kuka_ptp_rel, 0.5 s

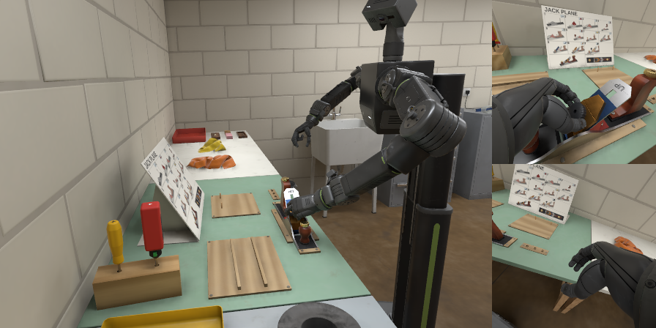R joints 51 101 -84 138 52 -22 58, 348 -281 1027, -3 37 -93, 100 9 0, 32, tips 12 17 104, 20 62 105, 5 62 106, -8 34 56, -18 34 49. L joints 14 81 -70 120 -53 -20 172, 372 246 922, 18 -69 -70, -97 -23 -2, 27, tips 12 -19 105, 20 -58 105, 5 -59 105, -9 -36 47, -18 -35 43. Torso joints 844. Base. Camera 381 1232 1357, 15 -95 -27, -99 -14 -3

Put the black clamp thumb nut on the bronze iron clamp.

R: PTP_REL {A1 -0.09, A2 0.08, A3 0.08, A4 -0.08, A5 0.32, A6 0.14, A7 -0.31}
R: GRIP(32.8)
L: PTP_REL {A1 -44.09, A2 -24.33, A3 60.60, A4 -4.40, A5 -16.24, A6 29.24, A7 -9.91}
L: GRIP(12.1)
L: SET_thumb({thumb_x 0.9, thumb_y 0.4, thumb_z -0.2})
L: SET_index({index_x 0.2, index_y 0.3, index_z -0.3})
L: SET_middle({middle_x -0.3, middle_y 0.1, middle_z -0.7})
